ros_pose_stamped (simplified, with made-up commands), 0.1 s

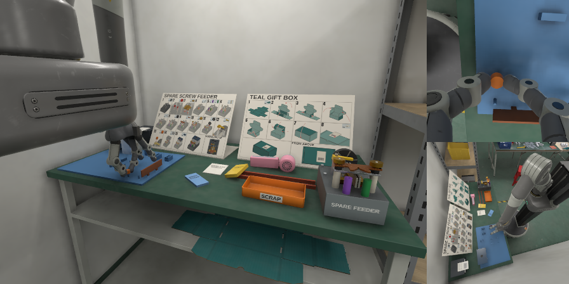R 419 242 840, 0 0 -100, 100 6 0, 13, tips 0 -21 175, 30 109 169, 0 16 178, -30 110 169. Base. Camera -99 -325 1130, 87 40 -27, 42 -91 -1
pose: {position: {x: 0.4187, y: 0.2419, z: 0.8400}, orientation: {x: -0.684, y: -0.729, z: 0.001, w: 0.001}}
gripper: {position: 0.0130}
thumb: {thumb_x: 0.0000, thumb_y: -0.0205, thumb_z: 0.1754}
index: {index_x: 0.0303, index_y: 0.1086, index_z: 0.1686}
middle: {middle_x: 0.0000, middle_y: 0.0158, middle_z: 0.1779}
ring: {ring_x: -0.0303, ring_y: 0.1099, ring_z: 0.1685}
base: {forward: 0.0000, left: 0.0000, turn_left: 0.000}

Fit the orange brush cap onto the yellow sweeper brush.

pose: {position: {x: 0.4190, y: 0.2398, z: 0.8669}, orientation: {x: -0.684, y: -0.729, z: 0.001, w: 0.001}}
gripper: {position: 0.0000}
thumb: {thumb_x: 0.0000, thumb_y: -0.0131, thumb_z: 0.1729}
index: {index_x: 0.0303, index_y: 0.1006, index_z: 0.1736}
middle: {middle_x: 0.0000, middle_y: 0.0047, middle_z: 0.1733}
ring: {ring_x: -0.0303, ring_y: 0.1019, ring_z: 0.1735}
base: {forward: 0.0000, left: -0.0001, turn_left: 0.000}
